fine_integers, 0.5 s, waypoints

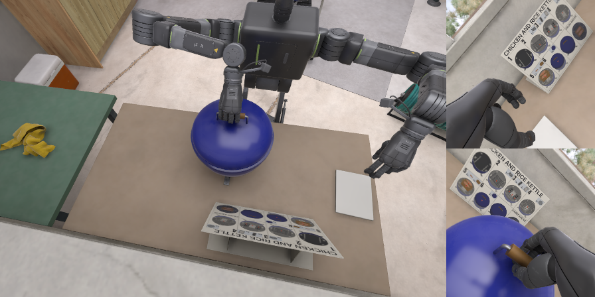R 393 -109 304, -2 -1 -100, 100 8 -2, 0, tips 17 41 123, 22 54 125, 4 47 121, -12 48 120, -28 61 109. L 494 369 302, 0 -1 -100, -93 37 0, 49, tips 15 -15 125, 24 -79 126, 6 -79 126, -10 -40 66, -21 -39 60. Base. Camera 858 -40 973, -44 -12 -89, -20 98 -3
39339,-10860,30394,-21260,-23059,272,0,1651,4131,12296,2239,5394,12455,419,4718,12120,-1190,4757,11996,-2784,6100,10880,49371,36882,30176,17582,-26023,97,4896,1524,-1494,12494,2404,-7884,12565,644,-7896,12581,-971,-4032,6577,-2125,-3861,5951,0,0,0

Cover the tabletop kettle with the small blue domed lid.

39319,-10843,30411,-21264,-23062,281,3016,1545,2201,12409,2228,7192,12506,418,6779,12394,-1192,6886,12090,-2793,7833,10933,49358,36907,30183,17582,-26021,92,4838,1521,-1523,12492,2402,-7903,12566,639,-7844,12533,-981,-3971,6507,-2055,-3850,5870,-4,14,-1
